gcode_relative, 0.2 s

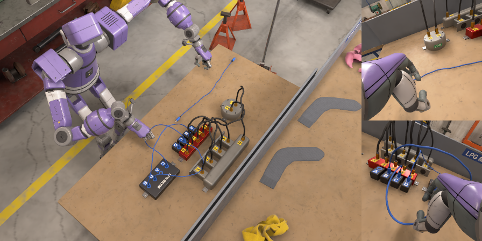R 536 -67 117, 1 23 -97, 100 -2 1, 14, tips 17 27 107, 17 68 108, 6 43 74, -10 40 66. L 466 472 94, 3 -25 -97, -99 -16 1, 14, tips 17 -27 107, 17 -67 108, 6 -44 74, -10 -40 66. Base. Camera 1277 -634 1639, -37 41 -84, 77 64 -3

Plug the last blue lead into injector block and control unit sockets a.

T2 G91 G1 X0.0 Y0.0 Z0.0 A0.0 B0.0 C0.0 S13.6
M100 (base) 0.9 33.6 0.0
